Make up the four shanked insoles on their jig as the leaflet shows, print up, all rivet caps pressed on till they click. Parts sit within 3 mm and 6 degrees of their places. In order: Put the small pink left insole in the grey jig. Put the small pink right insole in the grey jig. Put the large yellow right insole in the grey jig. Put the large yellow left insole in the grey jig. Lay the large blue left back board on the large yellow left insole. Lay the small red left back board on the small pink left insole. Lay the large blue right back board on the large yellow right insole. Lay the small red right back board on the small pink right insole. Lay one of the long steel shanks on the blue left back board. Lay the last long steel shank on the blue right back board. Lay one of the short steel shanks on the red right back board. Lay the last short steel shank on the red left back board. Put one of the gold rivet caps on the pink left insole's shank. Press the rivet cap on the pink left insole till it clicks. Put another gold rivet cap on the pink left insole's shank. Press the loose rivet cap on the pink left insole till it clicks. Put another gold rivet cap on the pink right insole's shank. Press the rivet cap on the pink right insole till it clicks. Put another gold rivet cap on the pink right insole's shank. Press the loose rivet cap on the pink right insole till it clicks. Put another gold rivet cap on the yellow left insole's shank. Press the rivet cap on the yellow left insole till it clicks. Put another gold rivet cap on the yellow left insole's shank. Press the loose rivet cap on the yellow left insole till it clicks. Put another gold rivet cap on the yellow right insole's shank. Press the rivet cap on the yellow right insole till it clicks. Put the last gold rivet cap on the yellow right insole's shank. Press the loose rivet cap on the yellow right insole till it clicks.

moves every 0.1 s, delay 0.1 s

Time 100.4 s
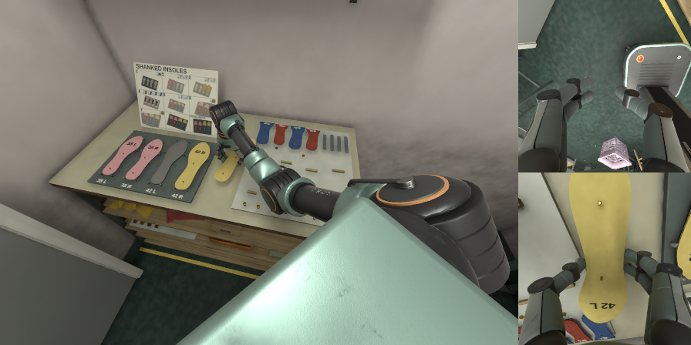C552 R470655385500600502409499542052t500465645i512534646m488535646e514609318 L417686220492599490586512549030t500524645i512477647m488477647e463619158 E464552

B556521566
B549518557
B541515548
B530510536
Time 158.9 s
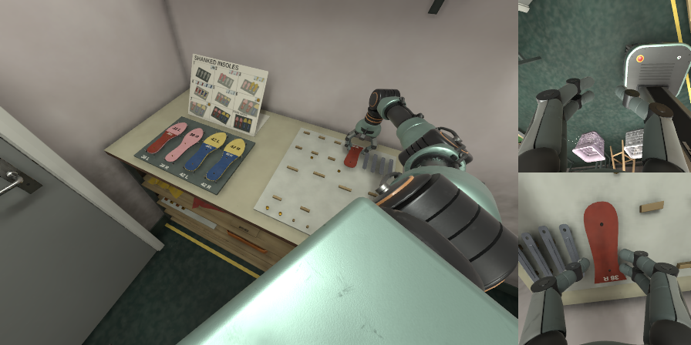C552 R605653402500600500417500556042t500470645i512529646m488529646e595582324 L416686220491599490586512549030t500524645i512477647m488477647e462619158 E464552

hold
hold
hold
R498498498
hold
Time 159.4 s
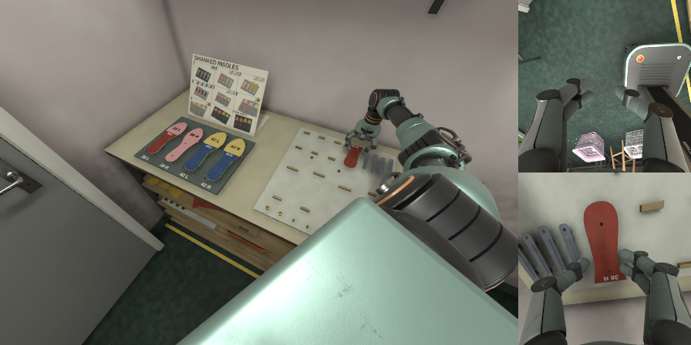C552 R605653402500600500417500556042t500470645i512529646m488529646e595582324 L416686220491599490586512549030t500524645i512477647m488477647e462619158 E464552

R499498498
hold
hold
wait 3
R499503499
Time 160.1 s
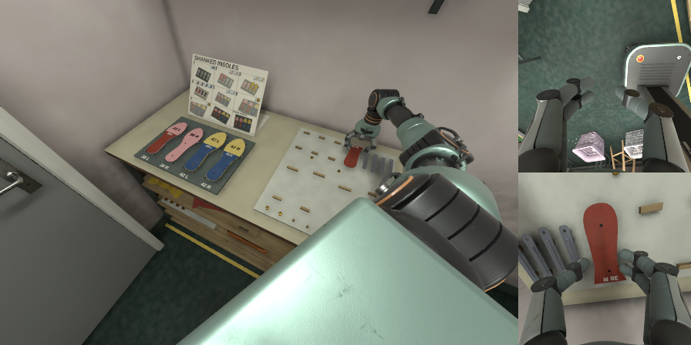C552 R605653402500600500417500556042t500470645i512529646m488529646e595582324 L416686220491599490586512549030t500524645i512477647m488477647e462619158 E464552

R499507499
R499511499
R500513499
R500511499
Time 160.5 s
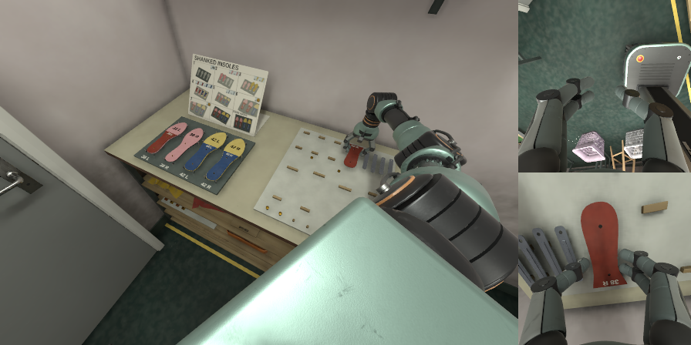C552 R604658402500600500417500556042t500470645i512529646m488529646e593585325 L416686220491599490586512549030t500524645i512477647m488477647e462619158 E464552

R500507499
R500502499
R499500499
hold
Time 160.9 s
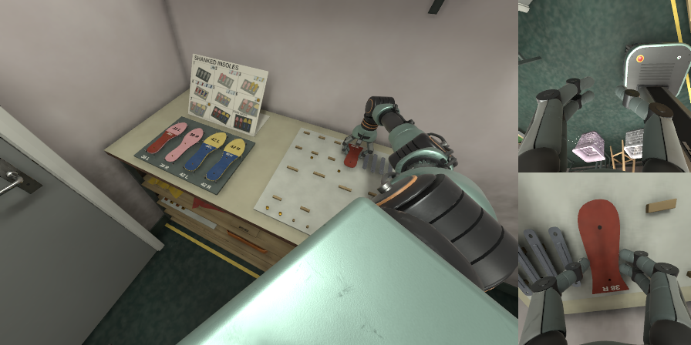C552 R604660402500600500417500556042t500470645i512529646m488529646e591586325 L416686220491599490586512549030t500524645i512477647m488477647e462619158 E464552

R500499499
Rt500504500i500496500m500496500
Rm500495500
Rt500504500i500496500
Rt500504500i500496500m500495500
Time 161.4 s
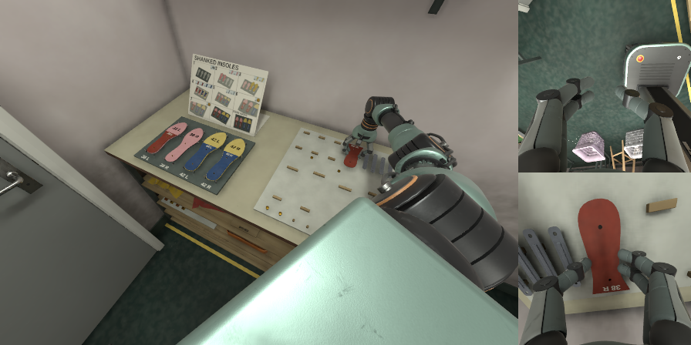C552 R604660402500600500417500556035t500473645i512526646m488526646e591586325 L416686220491599490586512549030t500524645i512477647m488477647e462619158 E464552

Rt500504500i500496500m500495500
Rt500504500i500496500
Rt500504500i500496500m500495500
Rt500499500i500499500m500500499
Rt500505498i500496499m500495498
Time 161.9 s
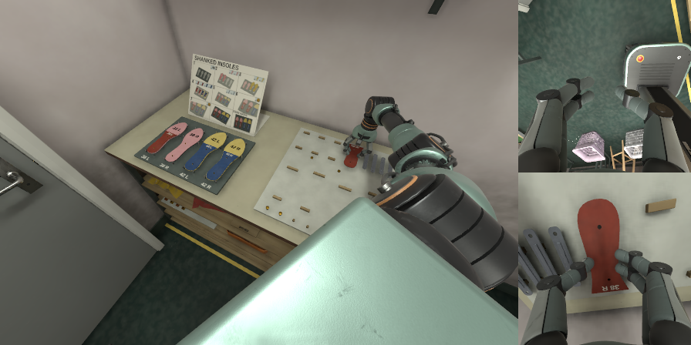C552 R605660402500600500417500556029t500476645i512522646m488523646e591586325 L416686220491599490586512549030t500524645i512477647m488477647e462619158 E464552

Rt500511496i500492497m500491497
Rt500516494i500489496m500488496
R499498499
R499495499
R500490499
R500486499
R500486498
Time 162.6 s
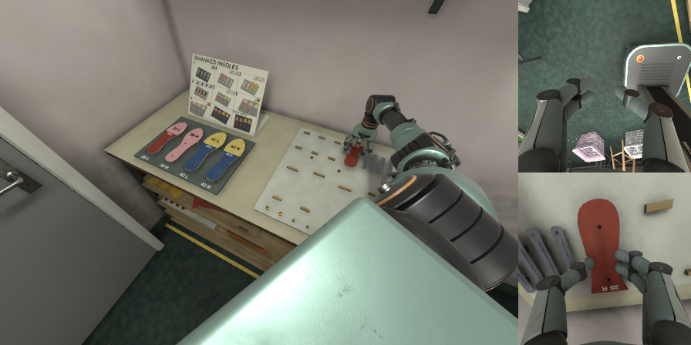C552 R604657402500600500417500556029t500476645i512522646m488523646e593584324 L416686220491599490586512549030t500524645i512477647m488477647e462619158 E464552

R500488498
R499492498500500501500
hold
hold
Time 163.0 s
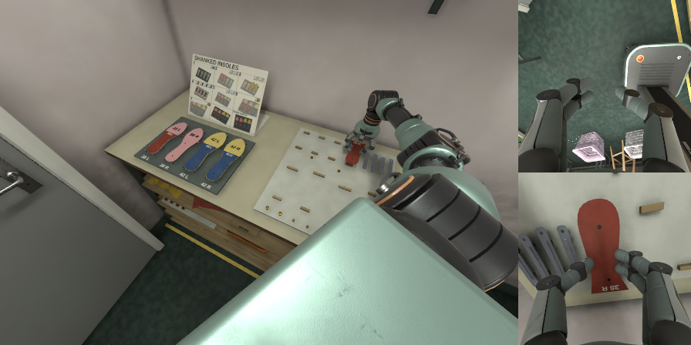C552 R604654402500600500417500556029t500476645i512522646m488523646e594583324 L416686220491599490586512549030t500524645i512477647m488477647e462619158 E464552

hold
B502502501
B506508502
B513516505
B520526508
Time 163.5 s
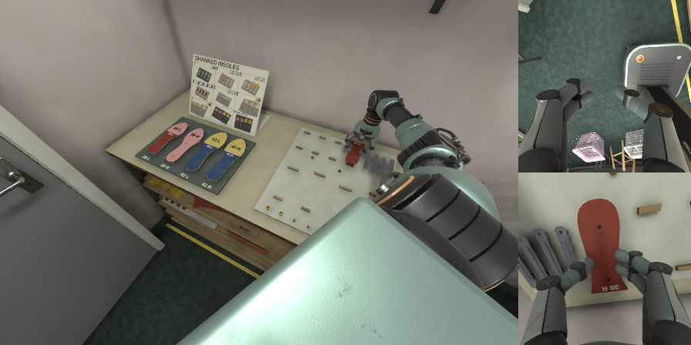C552 R603655402499600500417499556029t500476645i512522646m488523646e591583324 L415685220491599490586513549030t500524645i512477647m488477647e459619158 E464552

B526534511
B531541513
B535546515
B538550516
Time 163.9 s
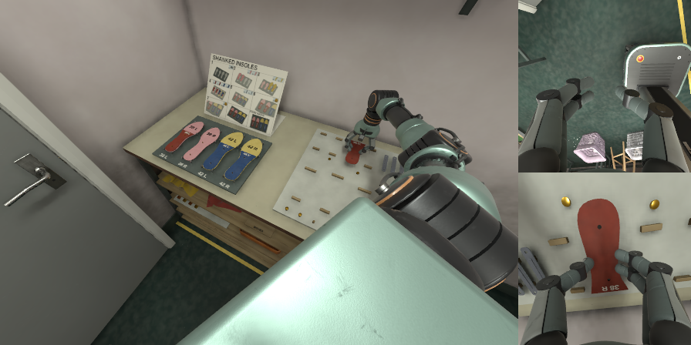C552 R604654402500600500417500556029t500476645i512522646m488523646e590582324 L416686220491599490586512549030t500524645i512477647m488477647e458619158 E464552

B540553517
R500499499 B542555517
B542555517
B540553517
